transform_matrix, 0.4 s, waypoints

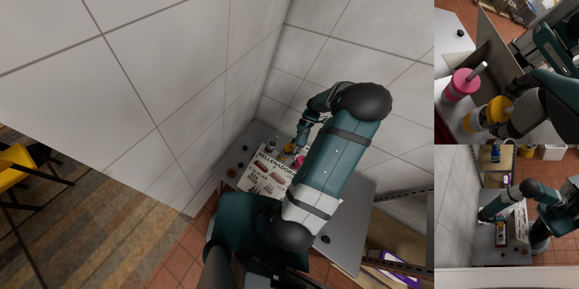R 469 -112 255, 1 10 -100, -99 11 0, 51, tips 14 13 124, 24 78 125, 6 81 125. Base. Camera 6 189 931, 49 12 -86, 24 -97 0
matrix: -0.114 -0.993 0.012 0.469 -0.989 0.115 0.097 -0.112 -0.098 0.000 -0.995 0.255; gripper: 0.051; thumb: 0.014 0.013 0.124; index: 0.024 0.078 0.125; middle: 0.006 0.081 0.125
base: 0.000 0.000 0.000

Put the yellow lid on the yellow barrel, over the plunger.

matrix: -0.110 -0.992 0.069 0.467 -0.990 0.115 0.087 -0.112 -0.094 -0.058 -0.994 0.228; gripper: 0.036; thumb: 0.016 0.029 0.123; index: 0.023 0.072 0.124; middle: 0.007 0.072 0.123
base: 0.000 0.000 0.001
